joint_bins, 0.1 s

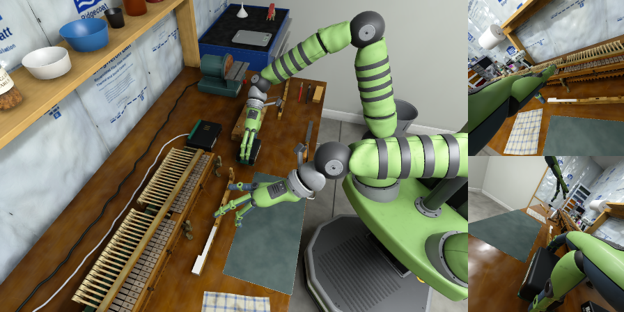R joints 39 4 -5 113 48 59 -120, 473 -472 963, 21 19 -96, 69 67 28, 112, tips 14 -13 146, 23 114 143, 7 114 143. L joints -58 35 -23 84 -29 36 41, 629 -138 1094, 10 -6 -99, -97 22 -11, 4, tips 83 -113 83, 27 -162 112, 8 -101 155. Torso joints 375. Camera 837 142 1720, -29 -60 -75, -89 45 -2

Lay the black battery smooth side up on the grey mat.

123 124 132 138 132 119 129 210 128 128 128 128 128 128 128 128 128 134 128 127 122 132 137 125 8 128 128 128 128 128 128 128 128 128 128
